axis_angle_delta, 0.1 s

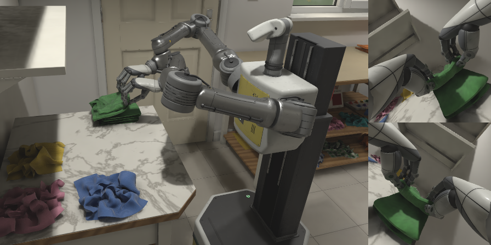R 554 -316 893, 55 15 -82, 79 20 57, 4, tips 18 45 132, 24 64 135, 6 65 135, -11 61 132. L 554 -215 894, 56 -14 -82, -80 19 -57, 3, tips 18 -44 132, 25 -63 135, 6 -64 135, -11 -59 132. Base. Camera 734 960 1457, -30 -82 -49, -95 31 5

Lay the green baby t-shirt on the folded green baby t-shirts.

right position: -0.6 0.0 -0.8; rotation: -0.63 0.62 -0.46 0.1; gripper: 0.0; thumb: 0.1 1.3 -0.5; index: -0.1 -0.9 -0.3; middle: 0.0 -0.6 -0.2; ring: 0.0 -0.1 0.0
left position: -0.6 0.0 -0.8; rotation: 0.96 0.23 -0.14 0.1; gripper: 0.0; thumb: 0.1 -1.3 -0.5; index: -0.2 1.0 -0.4; middle: 0.0 0.6 -0.2; ring: 0.0 0.0 0.0
base: 0.0 0.0 0.0
